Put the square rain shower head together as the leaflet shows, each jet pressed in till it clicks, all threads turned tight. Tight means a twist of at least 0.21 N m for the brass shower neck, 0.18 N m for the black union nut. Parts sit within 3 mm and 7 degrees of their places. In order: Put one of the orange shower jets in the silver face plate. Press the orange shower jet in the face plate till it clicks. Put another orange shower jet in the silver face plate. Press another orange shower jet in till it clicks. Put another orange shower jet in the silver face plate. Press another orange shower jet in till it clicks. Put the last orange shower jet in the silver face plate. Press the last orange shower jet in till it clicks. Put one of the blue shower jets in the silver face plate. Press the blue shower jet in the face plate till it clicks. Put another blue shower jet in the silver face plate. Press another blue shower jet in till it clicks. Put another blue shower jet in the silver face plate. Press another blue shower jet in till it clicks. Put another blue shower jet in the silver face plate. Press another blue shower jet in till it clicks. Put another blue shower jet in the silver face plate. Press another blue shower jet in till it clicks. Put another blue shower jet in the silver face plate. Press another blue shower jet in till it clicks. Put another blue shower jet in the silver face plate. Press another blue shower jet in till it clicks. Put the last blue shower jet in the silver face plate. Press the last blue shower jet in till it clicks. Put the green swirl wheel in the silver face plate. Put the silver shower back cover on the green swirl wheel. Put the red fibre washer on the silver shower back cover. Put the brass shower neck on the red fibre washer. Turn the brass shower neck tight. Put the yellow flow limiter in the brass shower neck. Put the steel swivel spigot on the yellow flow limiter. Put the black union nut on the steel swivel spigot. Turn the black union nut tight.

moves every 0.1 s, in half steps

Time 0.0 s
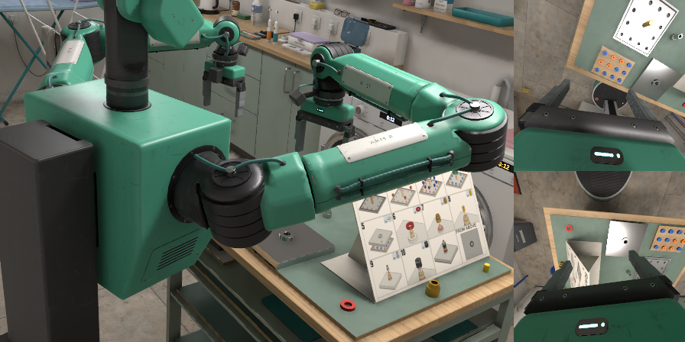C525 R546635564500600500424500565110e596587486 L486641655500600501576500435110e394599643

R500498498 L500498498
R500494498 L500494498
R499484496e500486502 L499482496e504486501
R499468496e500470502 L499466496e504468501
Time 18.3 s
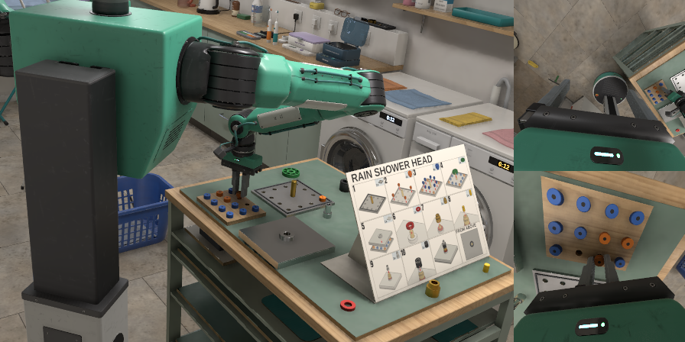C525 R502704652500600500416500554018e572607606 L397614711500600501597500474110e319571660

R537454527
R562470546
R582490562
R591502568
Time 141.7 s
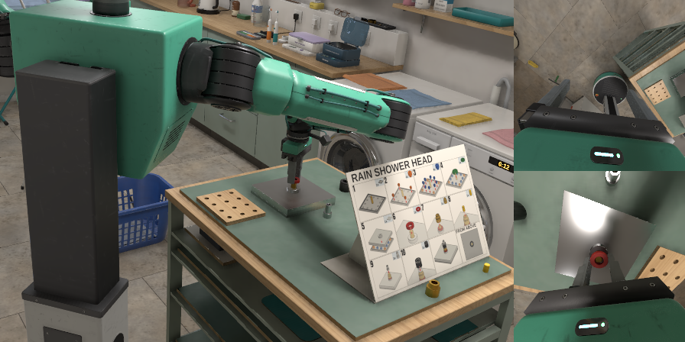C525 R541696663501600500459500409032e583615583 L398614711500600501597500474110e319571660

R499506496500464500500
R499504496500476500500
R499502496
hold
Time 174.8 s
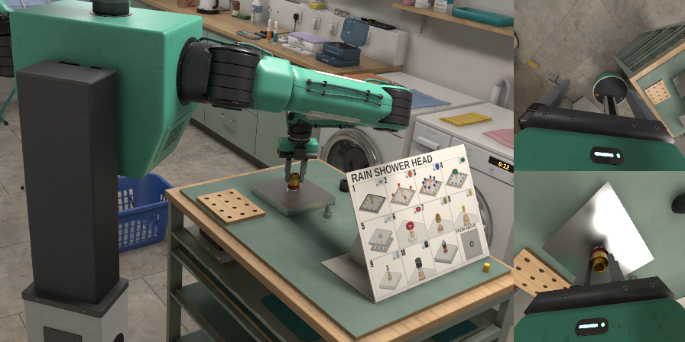C525 R542696663500600500600500501031e583609586 L398614711500600501597500474110e319571660

R499498496500612500500
R499498496500614500500
R497498497500614500500
R497498497500612500500e497510503
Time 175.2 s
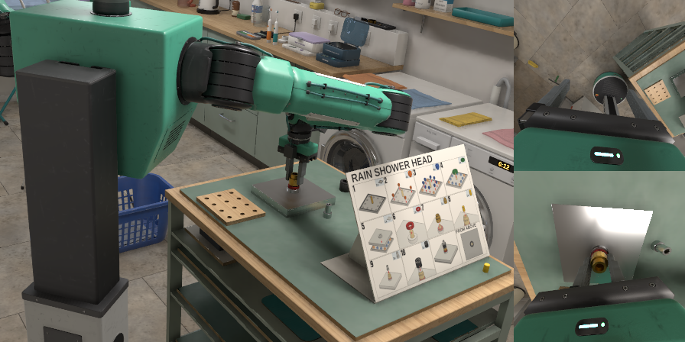C525 R542697663501600500569499427031e583612585 L398614711500600501597500474110e319571660

R497498497500612502500
R497498497500612502500
R497498497500614500500
R497498497500612500500e496510501
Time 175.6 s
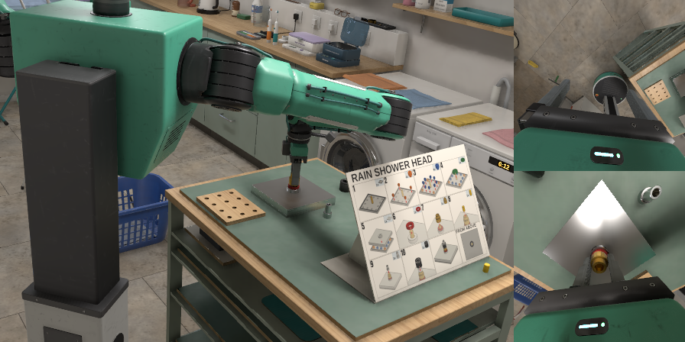C525 R542697663501600500493500400031e583614584 L398614711500600501597500474110e319571660

R497498497500612502500
R497498497500612500500
R497498497500584500500
R497498497500540500500
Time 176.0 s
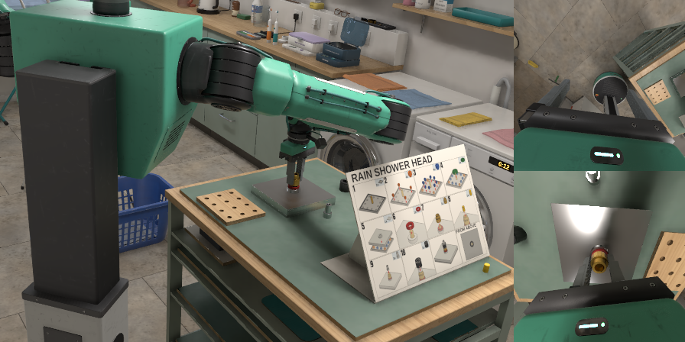C525 R542697663500600500433500426031e583616583 L398614711500600501597500474110e319571660

R497498497500510500500
hold
R497498497500500500510
R497498497500498500509
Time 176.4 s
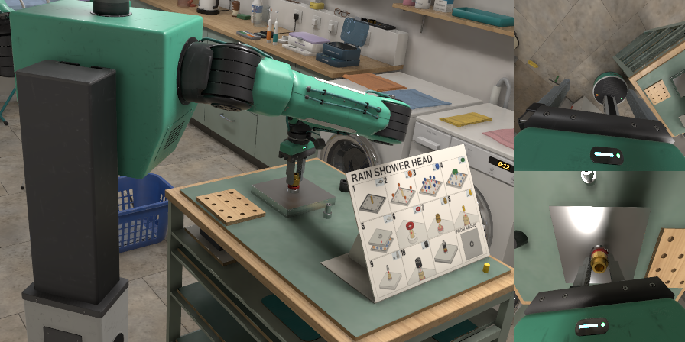C525 R542697663500600499431500428040e583616583 L398614711500600501597500474110e319571660

hold
hold
hold
R500498500500472500500
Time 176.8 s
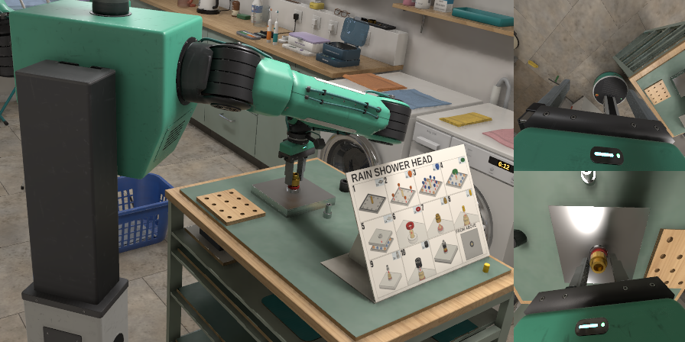C525 R541697663500600499433500426040e582616583 L398614711500600501597500474110e319571660

R500498498500428500500e500488510
R500498498500398500500
R500496498500388500500
R500498498500386500500
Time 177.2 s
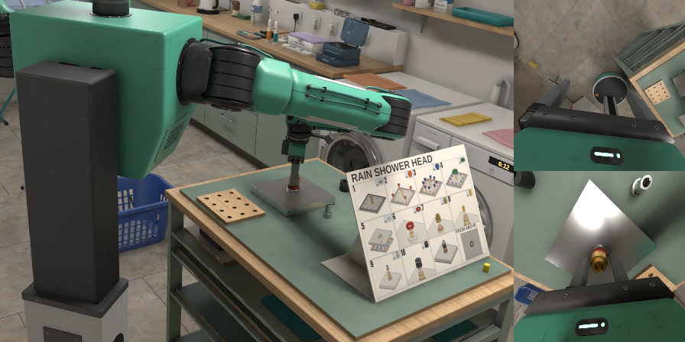C525 R541697663500600499500499400040e583614584 L398614711500600501597500474110e319571660

R500498498500388500500
R500498498500388500500e500486508
R500498498500388502500
R500498498500386502500
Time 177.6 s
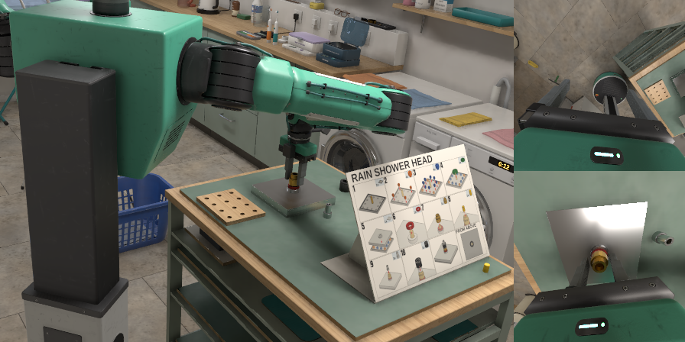C525 R541697663500600499573500431040e583611585 L398614711500600501597500474110e319571660

R500498498502388500500
R500498498502386500500e498488511
R500498498500386500500
R500498498500388500500
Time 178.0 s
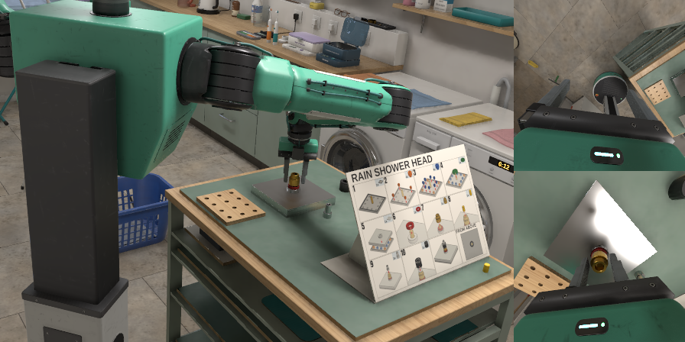C525 R542697663500600499600500507040e583609586 L398614711500600501597500474110e319571660

R500498498500388500500
R500498498500386500500
R500498498500388500500e498486511
R500498498500388500500
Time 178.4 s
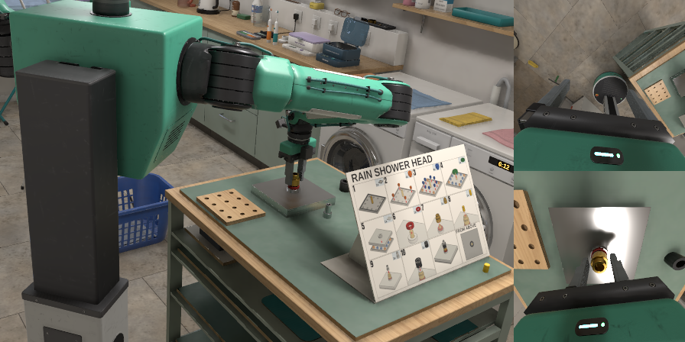C525 R542697663500600499563500578040e583607587 L398614711500600501597500474110e319571660

R500498498500388500500
R497498497500386502500
R498498498500386502500
R500498498502388500500e496490511
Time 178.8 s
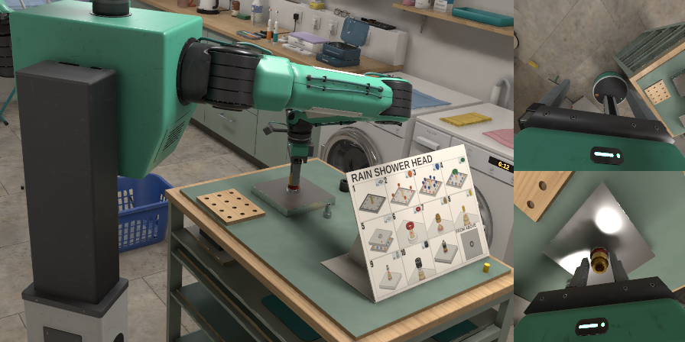C525 R541697663500600499485501599040e583606588 L398614711500600501597500474110e319571660

R500498498502388500500
R500498498500388500500
R500498498500388500500
R500498498500416500500
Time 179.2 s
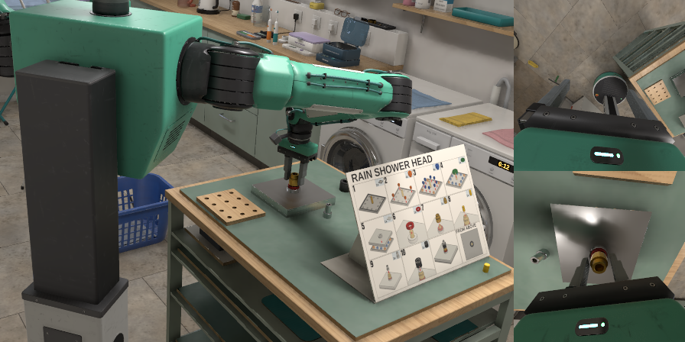C525 R541697663500600500418500558040e583604589 L398614711500600501597500474110e319571660

R500498498500460500500
R500498498
R500498498500500500485
hold
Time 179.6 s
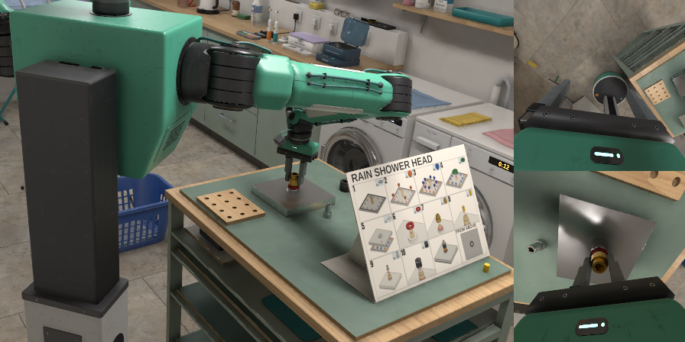C525 R542697663500600499413500550031e583603589 L398614711500600501597500474110e319571660

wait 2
R498498498500500500493
R500498498500528500500
R500498498500572500500e497504505
R500498498500604500500
